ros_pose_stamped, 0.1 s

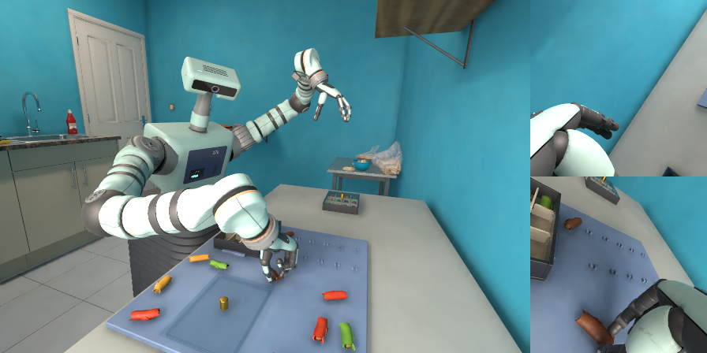R 641 -276 24, -10 5 -99, 46 89 0, 5, tips 13 26 104, 13 50 105, 6 36 62. L 561 159 318, 0 0 -100, -100 0 0, 81, tips 13 10 103, 18 -89 104, 3 -90 105. Camera 868 -657 329, -55 80 -24, 82 57 2
right_pose: {position: {x: 0.6412, y: -0.2759, z: 0.0237}, orientation: {x: -0.234, y: -0.971, z: -0.013, w: 0.056}}
right_gripper: {position: 0.0049}
right_thumb: {thumb_x: 0.0128, thumb_y: 0.0258, thumb_z: 0.1042}
right_index: {index_x: 0.0132, index_y: 0.0503, index_z: 0.1051}
right_middle: {middle_x: 0.0057, middle_y: 0.0364, middle_z: 0.0619}
left_pose: {position: {x: 0.5613, y: 0.1589, z: 0.3177}, orientation: {x: 0.707, y: -0.707, z: 0.000, w: 0.000}}
left_gripper: {position: 0.0806}
left_thumb: {thumb_x: 0.0127, thumb_y: 0.0103, thumb_z: 0.1033}
left_index: {index_x: 0.0178, index_y: -0.0890, index_z: 0.1043}
left_middle: {middle_x: 0.0034, middle_y: -0.0895, middle_z: 0.1053}

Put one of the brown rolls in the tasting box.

right_pose: {position: {x: 0.6415, y: -0.2759, z: 0.0242}, orientation: {x: -0.234, y: -0.971, z: -0.013, w: 0.056}}
right_gripper: {position: 0.0000}
right_thumb: {thumb_x: 0.0128, thumb_y: 0.0302, thumb_z: 0.1033}
right_index: {index_x: 0.0140, index_y: 0.0458, index_z: 0.1045}
right_middle: {middle_x: 0.0057, middle_y: 0.0363, middle_z: 0.0597}
left_pose: {position: {x: 0.5611, y: 0.1588, z: 0.3178}, orientation: {x: 0.707, y: -0.707, z: 0.000, w: 0.000}}
